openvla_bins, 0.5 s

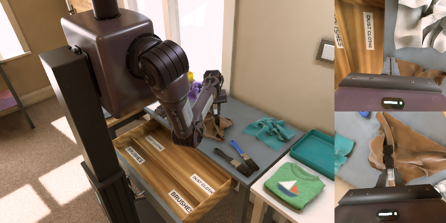R 241 4 1209, 20 74 64, -98 13 14, 21. L 20 54 1266, 16 76 63, 77 -49 40, 2. Base. Camera 1613, -10 -80 -59

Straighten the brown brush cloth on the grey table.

135 127 126 130 137 135 35 128 128 128 128 128 128 6 128 128 128
